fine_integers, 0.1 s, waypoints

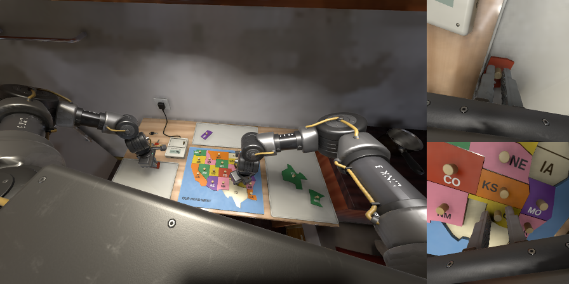R 376 -44 32, 0 -1 -100, 66 -75 0, 24. L 347 411 28, 0 0 -100, -96 -29 0, 12. Base. Camera 118 19 729, 53 15 -83, 27 -96 0
37636,-4375,3201,29315,11137,-45,2425,34750,41089,2757,-25272,18660,35,1216,0,0,0

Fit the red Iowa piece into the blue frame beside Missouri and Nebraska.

37628,-4369,3201,29307,11260,-6,2426,34805,41075,2843,-25243,18693,38,24,-6,0,-1
